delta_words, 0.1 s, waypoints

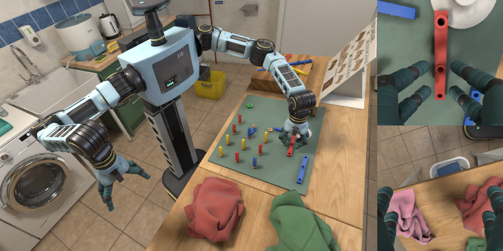R -293 518 322, 0 100 0, 73 0 69, 112, tips 19 -66 131, 19 66 131, -19 66 131, -19 -66 131. L 305 729 587, 0 100 1, 88 0 -48, 25, tips 19 20 131, 19 -21 131, -19 -20 131, -19 20 131. Base. Camera 776, -13 68 72, 98 19 0

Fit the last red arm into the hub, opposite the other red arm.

R right 0 tipaway 0 L down 24 cw 1 open 1i500499500m500500500r500500500 B500499500
